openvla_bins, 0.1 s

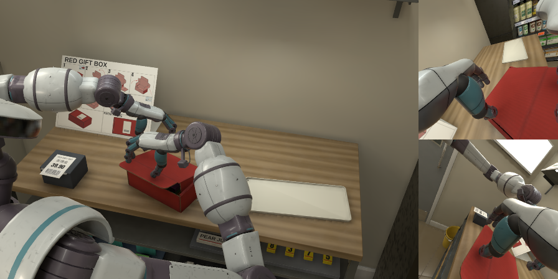R -212 81 1383, -40 64 65, -83 -56 3, 69, tips 21 13 154, 30 103 155, 6 103 154. L -181 10 1532, 15 87 48, -94 28 -22, 70, tips 21 -13 153, 30 -103 154, 6 -103 154. Base. Camera 1057, 2 -81 -59

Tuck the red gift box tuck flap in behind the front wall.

126 137 132 128 128 128 151 128 128 128 128 128 128 128 128 128 138 130 129 130 115 131 150 128 128 128 128 128 128 128 128 128 128 128 128
